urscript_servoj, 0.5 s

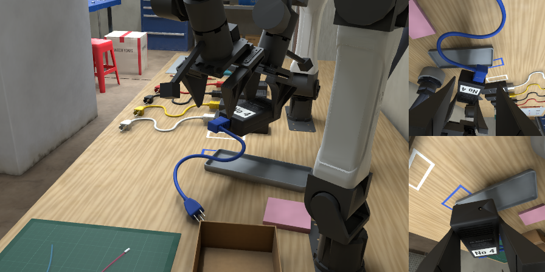R joints 71 0 105 58 99 13, 174 -21 898, 24 22 -94, -83 56 -8, 60. L joints 34 -1 96 82 63 -89, 267 111 941, -22 -41 -89, 83 -55 4, 68. Camera 205 775 1172, 10 -91 -40, -99 -12 3
servoj([1.2399, -0.0081, 1.8411, 1.0106, 1.7272, 0.2251]) # right
rq_move(52) # right
servoj([0.5998, -0.0178, 1.6810, 1.4251, 1.0933, -1.5522]) # left
rq_move(24) # left

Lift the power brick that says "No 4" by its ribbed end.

servoj([1.2398, -0.0080, 1.8408, 1.0106, 1.7271, 0.2240]) # right
rq_move(86) # right
servoj([0.6526, -0.0258, 1.7597, 1.3060, 1.0604, -1.5213]) # left
